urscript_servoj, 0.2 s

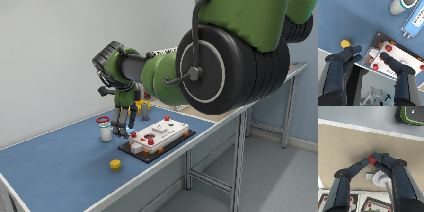R joints 39 16 61 -29 -49 -129, 455 -573 874, -1 5 -100, -24 97 5, 7, tips 0 -12 144, 12 12 146, -12 12 146. L joints -13 -2 93 34 -63 116, 499 72 943, 12 1 -99, 39 -92 4, 42, tips 0 30 146, 12 -29 146, -12 -29 147. Torso joints 826. Base. Camera -16 476 1248, 64 -69 -34, -74 -67 -5
servoj([0.6866, 0.2713, 1.0696, -0.5010, -0.8549, -2.2553]) # right
rq_move(241) # right
set_thumb([0.000, -0.012, 0.144]) # right
set_index([0.012, 0.012, 0.146]) # right
set_middle([-0.012, 0.012, 0.146]) # right
servoj([-0.2292, -0.0273, 1.6212, 0.5858, -1.0962, 2.0254]) # left
rq_move(171) # left
set_thumb([0.000, 0.030, 0.146]) # left
set_index([0.012, -0.029, 0.146]) # left
set_middle([-0.012, -0.029, 0.147]) # left
set_torso([0.826])
set_base([0.000, 0.000, 0.0000])

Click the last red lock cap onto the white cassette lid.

servoj([0.6282, 0.1884, 1.2779, -0.4847, -0.9924, -2.2668]) # right
rq_move(255) # right
set_thumb([0.000, -0.002, 0.140]) # right
set_index([0.012, 0.002, 0.142]) # right
set_middle([-0.012, 0.004, 0.143]) # right
servoj([-0.0935, -0.2254, 1.7494, 0.7361, -0.9327, 1.8297]) # left
rq_move(170) # left
set_index([0.012, -0.028, 0.146]) # left
set_middle([-0.012, -0.029, 0.146]) # left
